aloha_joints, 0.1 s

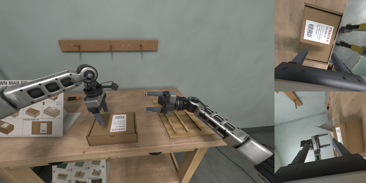R joints 41 40 -36 86 -46 55 15, 524 -100 1061, 20 98 0, 0 0 -100, 80. L joints 89 34 -80 90 -88 93 -33, 485 123 1020, 1 -12 -99, -100 0 -1, 77. Torso joints 428. Base. Camera 131 -7 1330, 88 -7 -47, -8 -100 0
[1.546, 0.594, -1.389, 1.578, -1.534, 1.628, -0.583, 0.70, 0.711, 0.704, -0.624, 1.506, -0.801, 0.956, 0.255, 0.73, 0.428, 0.000, 0.000, 0.000]

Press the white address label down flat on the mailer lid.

[1.575, 0.716, -1.354, 1.652, -1.485, 1.684, -0.620, 0.70, 0.713, 0.702, -0.624, 1.503, -0.800, 0.958, 0.253, 0.73, 0.428, 0.000, 0.000, 0.000]
